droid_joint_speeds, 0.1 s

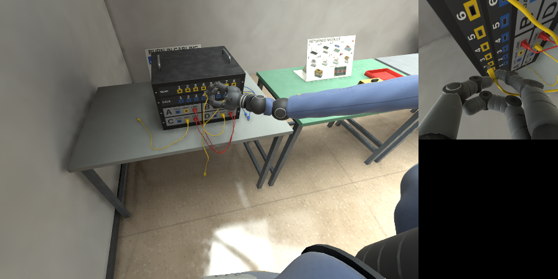R joints 91 61 -121 111 22 -7 -71, 885 -203 1092, 74 66 -14, -40 27 -88, 0, tips 0 -2 170, 15 23 178, -15 -24 120. Torso joints 758. Base. Head -14 46. Camera 135 -27 1574, 67 -16 -73, -24 -97 0

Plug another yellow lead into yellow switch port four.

[-0.05, -0.08, 0.03, -0.15, 0.02, 0.06, 0.03, 1.00, 0.000, 0.000, 0.000, 0.000, 0.000, 0.000, 0.000, 0.000, 0.000, 0.000, 0.000, 0.000, 0.00, 0.00, 0.00]
